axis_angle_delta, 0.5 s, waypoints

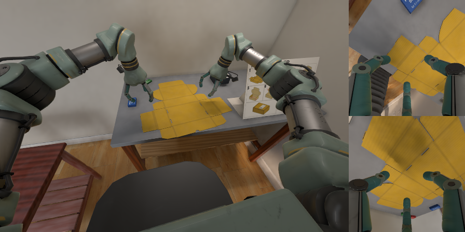R 621 -344 117, 10 22 -97, -27 95 19, 81, tips 0 -50 147, 41 24 147, -41 24 147. L 581 26 160, 7 -10 -99, 95 -29 10, 81, tips 0 50 147, 41 -24 147, -41 -24 147. Base. Camera 105 -20 504, 67 -15 -73, -22 -97 0

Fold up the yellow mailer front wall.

right position: 4.5 -1.2 -1.4; rotation: 0.50 -0.55 0.67 3.6; gripper: 8.2; thumb: 0.0 0.2 0.0; index: 0.1 0.1 0.0; middle: -0.1 0.1 0.0
left position: 1.9 -2.1 -1.7; rotation: -0.17 0.06 0.98 31.5; gripper: 8.1; thumb: 0.0 -0.2 0.0; index: 0.0 -0.1 0.0; middle: 0.0 -0.1 0.0
base: 0.0 0.0 0.0
